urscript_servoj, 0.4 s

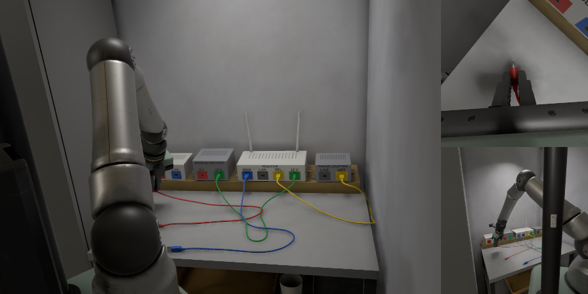R joints -64 43 -10 95 35 29 -57, 348 542 74, 2 34 -94, 100 -7 0, 10. Torso joints 515. Base. Camera -162 -590 621, 54 77 -34, 80 -60 -10
servoj([-1.1242, 0.7420, -0.1801, 1.6625, 0.6159, 0.5069, -0.9958])
rq_move(232)
set_torso([0.515])
set_base([0.000, 0.000, 0.0000])

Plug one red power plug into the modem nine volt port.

servoj([-1.4384, 0.8739, -0.5570, 1.5039, 0.6761, 0.5725, -0.3107])
rq_move(255)
set_torso([0.514])
set_base([0.000, 0.000, 0.0001])
